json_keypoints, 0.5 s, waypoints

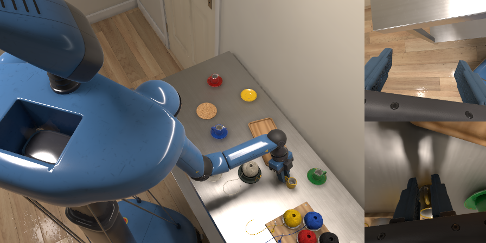R 320 -617 26, -17 -31 -94, 88 -48 0, 20. L 431 129 91, 48 -16 -87, -80 -49 -35, 94. Base. Camera -436 -522 1441, 52 24 -82, 33 -94 -6
{"right": {"points": [340.3, -579.6, 138.4, 301.9, -606.9, 26.3, 337.3, -626.3, 26.1]}, "left": {"points": [374.0, 148.1, 194.9, 385.7, 101.4, 71.1, 476.7, 157.2, 111.1]}, "base": [0.0, 0.0, 0.000]}

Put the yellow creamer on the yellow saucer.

{"right": {"points": [341.6, -577.9, 152.8, 311.6, -611.0, 41.0, 329.5, -620.6, 40.9]}, "left": {"points": [374.0, 148.2, 194.9, 385.6, 101.6, 71.1, 476.7, 157.3, 111.1]}, "base": [0.1, 0.1, 0.000]}
